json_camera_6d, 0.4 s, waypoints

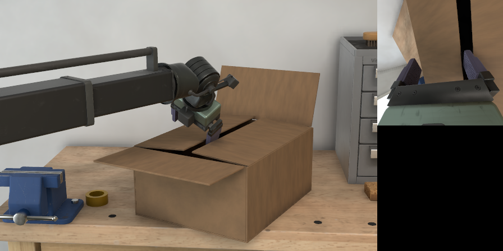R 16 1 1407, -4 57 82, 75 56 -35, 94. Camera 569, -2 -97 -26
{"arm": {"position": [0.016, 0.001, 1.407], "rotation": [0.659, -0.603, 0.449, 0.751, 0.560, -0.350], "gripper": 0.094}}

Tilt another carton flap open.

{"arm": {"position": [0.010, 0.017, 1.420], "rotation": [0.625, -0.484, 0.613, 0.769, 0.516, -0.377], "gripper": 0.094}}
